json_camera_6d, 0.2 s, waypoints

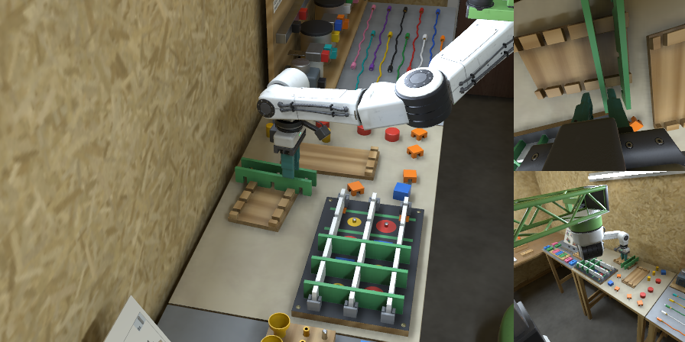R 82 -5 1700, 5 81 59, 37 -56 74, 26. Base. Camera 1081, -4 -81 -59
{"arm": {"position": [0.082, -0.005, 1.700], "rotation": [-0.930, -0.179, 0.322, 0.366, -0.560, 0.744], "gripper": 0.026}, "base": [0.000, 0.000, 0.000]}

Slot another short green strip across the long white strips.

{"arm": {"position": [0.077, -0.009, 1.707], "rotation": [-0.928, -0.181, 0.325, 0.370, -0.559, 0.742], "gripper": 0.026}, "base": [0.000, 0.000, 0.000]}
